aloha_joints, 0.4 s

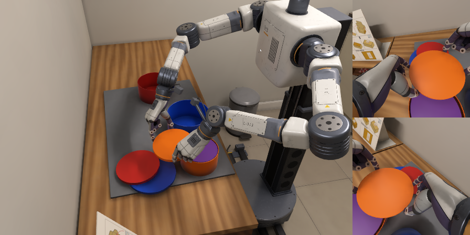R joints 76 10 -88 73 66 -51 55, 604 118 142, -22 27 -94, 93 36 -12, 50, tips 8 3 124, 12 91 126, 6 44 66, -10 41 60, -21 41 54. L joints 81 63 -100 114 47 -55 97, 550 248 144, 3 -35 -94, -91 -39 11, 50, tips 10 -3 125, 13 -92 125, 6 -44 67, -10 -41 60, -22 -40 54. Torso joints 765. Base. Camera 739 955 935, -17 -75 -64, -97 23 -1
[1.414, 1.107, -1.737, 1.990, 0.823, -0.961, 1.690, 0.52, 0.010, -0.003, 0.125, 0.013, -0.092, 0.125, 0.006, -0.044, 0.067, -0.010, -0.041, 0.060, -0.022, -0.040, 0.054, 1.323, 0.172, -1.544, 1.281, 1.148, -0.897, 0.952, 0.52, 0.008, 0.003, 0.124, 0.012, 0.091, 0.126, 0.006, 0.044, 0.066, -0.010, 0.041, 0.060, -0.021, 0.041, 0.054, 0.765, 0.000, 0.000, 0.000]

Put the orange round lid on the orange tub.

[1.360, 1.209, -1.752, 2.317, 0.634, -1.230, 2.130, 0.36, 0.015, -0.007, 0.125, 0.015, -0.087, 0.126, 0.006, -0.044, 0.067, -0.010, -0.041, 0.060, -0.021, -0.040, 0.055, 1.322, 0.167, -1.544, 1.385, 1.271, -0.920, 0.731, 0.36, 0.015, 0.008, 0.125, 0.015, 0.086, 0.127, 0.006, 0.044, 0.067, -0.010, 0.041, 0.059, -0.021, 0.040, 0.054, 0.765, 0.000, 0.000, 0.000]
